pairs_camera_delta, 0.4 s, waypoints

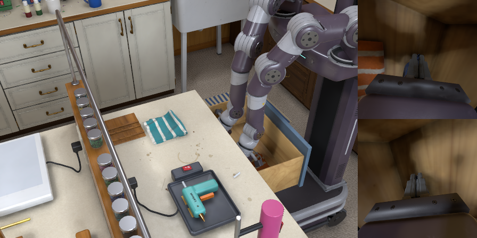R 121 119 1707, -48 72 50, 81 16 56, 6. L 197 235 1562, -38 86 32, -82 -16 -55, 6. Base. Camera 1780, -4 -76 -64

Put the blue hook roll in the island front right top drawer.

R: position x=-1 y=+8 z=+6 rotation rx=+0.0 ry=+0.0 rz=+0.0 grip=-1 | L: position x=+0 y=+8 z=+6 rotation rx=+0.0 ry=-0.1 rz=+0.1 grip=+1 | base forward=+0 left=+0 turn_left=+0.0
